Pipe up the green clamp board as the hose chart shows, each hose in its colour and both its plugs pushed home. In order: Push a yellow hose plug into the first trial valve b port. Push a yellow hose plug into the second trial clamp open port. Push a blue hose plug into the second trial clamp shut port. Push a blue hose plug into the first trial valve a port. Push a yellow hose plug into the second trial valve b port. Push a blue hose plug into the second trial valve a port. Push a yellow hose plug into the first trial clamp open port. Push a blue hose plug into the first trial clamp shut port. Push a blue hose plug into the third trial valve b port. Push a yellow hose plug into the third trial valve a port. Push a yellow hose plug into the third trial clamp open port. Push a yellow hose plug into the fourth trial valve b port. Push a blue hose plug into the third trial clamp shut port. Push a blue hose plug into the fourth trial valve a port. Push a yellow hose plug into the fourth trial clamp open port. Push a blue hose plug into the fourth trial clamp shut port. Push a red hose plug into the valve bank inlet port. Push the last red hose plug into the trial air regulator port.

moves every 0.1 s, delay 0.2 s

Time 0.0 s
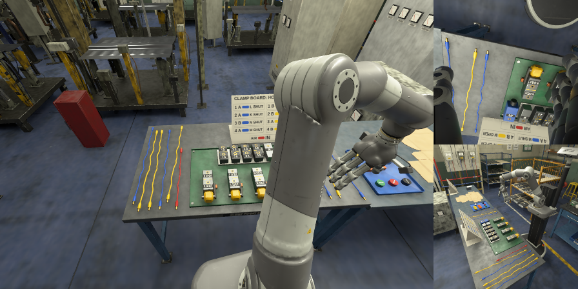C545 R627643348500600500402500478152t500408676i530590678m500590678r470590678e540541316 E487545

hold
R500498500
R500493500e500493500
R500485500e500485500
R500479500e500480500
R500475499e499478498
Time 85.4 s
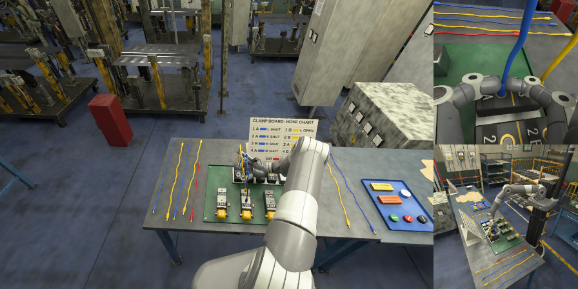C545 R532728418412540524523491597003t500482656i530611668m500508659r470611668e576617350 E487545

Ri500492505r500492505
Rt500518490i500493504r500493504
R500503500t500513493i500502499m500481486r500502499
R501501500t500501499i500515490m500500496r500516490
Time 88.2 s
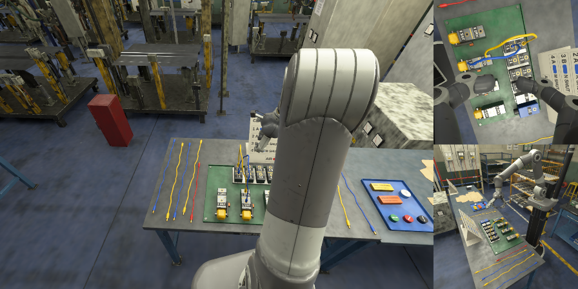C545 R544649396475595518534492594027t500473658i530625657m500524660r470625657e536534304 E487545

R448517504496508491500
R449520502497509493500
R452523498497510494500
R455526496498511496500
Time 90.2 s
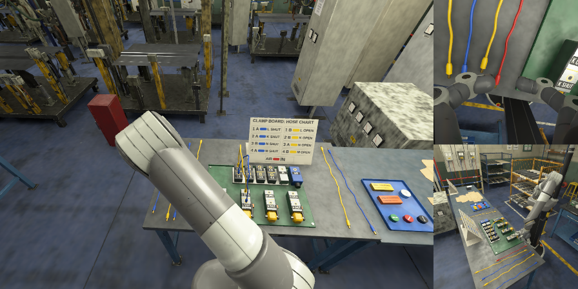C545 R464720371508600504599491512027t500473658i530625657m500524660r470625657e465570312 E487545

R485531490495511501500
R489529492496509501500
R494524496497506501500
R497518497
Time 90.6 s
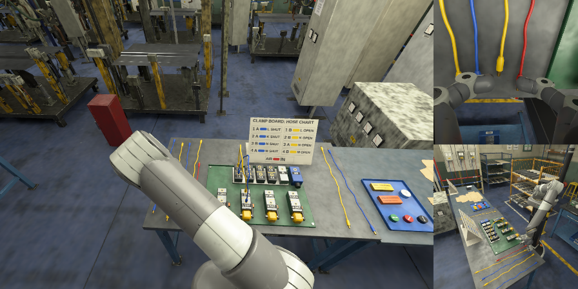C545 R457734366508600495599492493027t500473658i530625657m500524660r470625657e459583315 E487545

R499510499
hold
hold
hold
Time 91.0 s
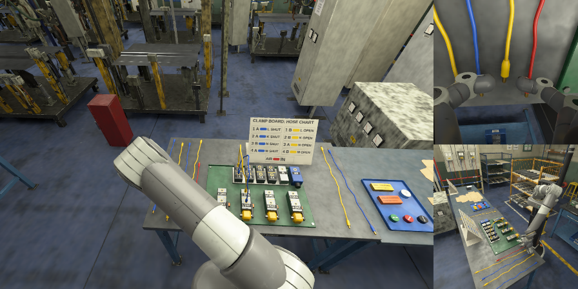C545 R456740365507600494599492492027t500473658i530625657m500524660r470625657e458587317 E487545

R502509501500502500500
R503519502500503500500
R503521502500502500500
R502516502500502500500
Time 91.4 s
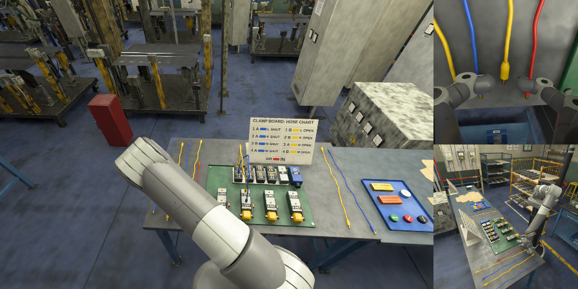C545 R457744365507600494599492489027t500473658i530625657m500524660r470625657e458591318 E487545

R501508500
hold
hold
hold
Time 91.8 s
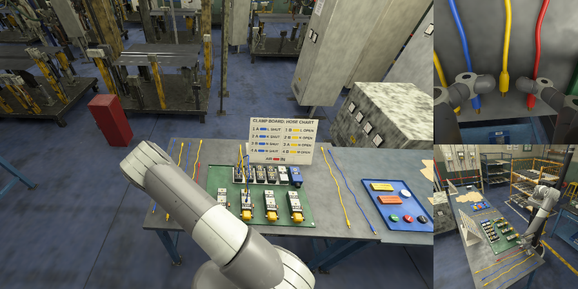C545 R457748366507600494599492488027t500474658i530625657m500524660r470625657e458594320 E487545

Rt500504500m500496500
Rt500505500m500495500
Rm500495500
Rt500504500m500495500
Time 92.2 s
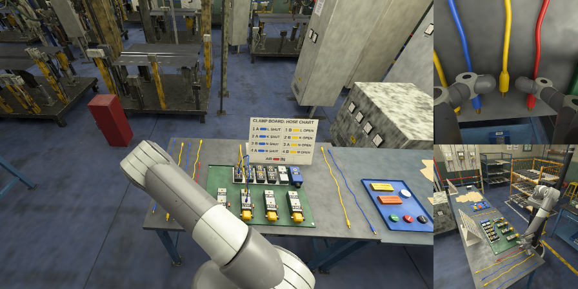C545 R457748366507600494599493488022t500476658i530625657m500521660r470625657e458594320 E487545

Rm500495500
Rt500503500m500495500
Rt500503500m500495500
Rt500504500m500495500
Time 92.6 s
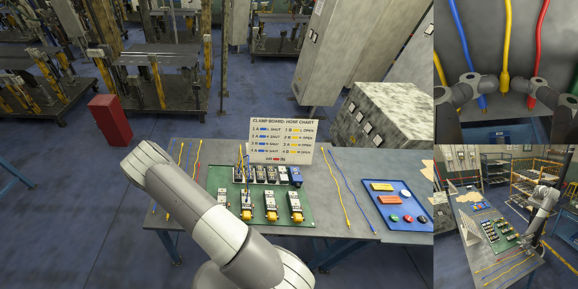C545 R457748366507600494599492488013t500479658i530625657m500516660r470625657e458594320 E487545

R501501500t500504500m500495500
Rt500499500m500499500
Rt500507496i500496503m500488493r500497503
Rt500514492i500493506m500478485r500493506
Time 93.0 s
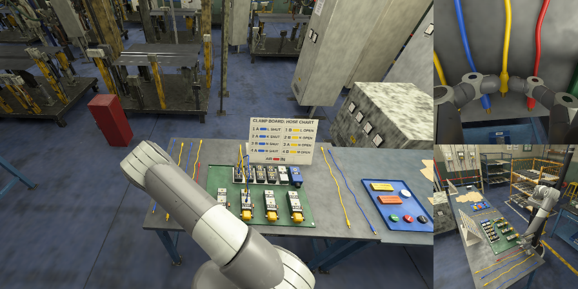C545 R457748366507600494599492488008t500481658i530625657m500512661r470625657e458594320 E487545

Rt500517490i500493506m500474482r500493506
Ri500492506m500475483r500492506
Rt500517490i500492506m500474482r500492506
Rt500518490i500492506m500473481r500492506
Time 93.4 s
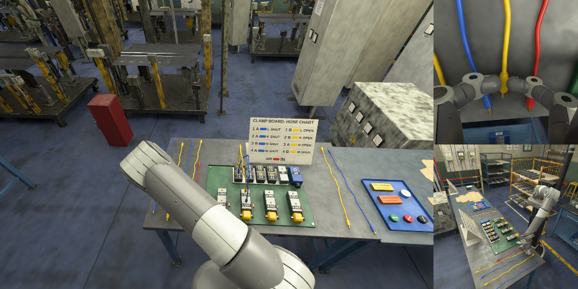C545 R457748366507600494599492488005t500482657i530620661m500511660r470618663e458594320 E487545

Rt500518489i500492506m500472480r500492505
Rt500519488m500471479r500492505
Rt500519488i500492506m500470478r500492505
Rt500520488r500492505
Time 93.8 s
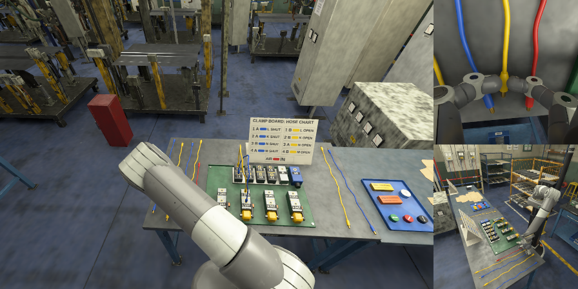C545 R458748366509599493599491487005t500483658i530617663m500511660r470613666e457595319 E487545

hold
R498499499t500520487i500492506m500469477r500492505
R497490496
R497478492t500520487i500492505m500468476r500492505
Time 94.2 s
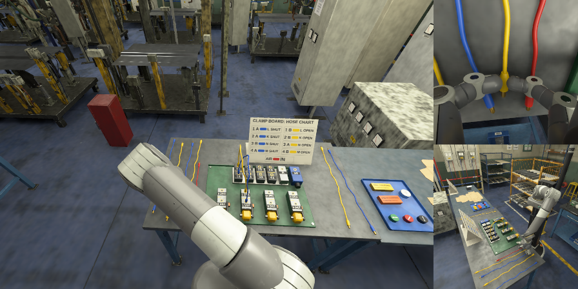C545 R458747366509599493599490488005t500483658i530615665m500511661r470611668e456594319 E487545

R497464489i500492505r500492505
R496454487501499501500i500493504r500492504
R494450486i500493504
R492449486500498500500
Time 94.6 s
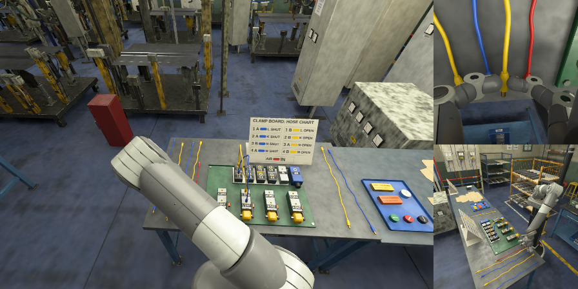C545 R456733361507600495599492488005t500483658i530605672m500511661r470600674e458581312 E487545

R491448487500498499500i500496502r500497501
R491448487500498499500
R490448488501497499500i500497501r500498501
R488448489501497499500
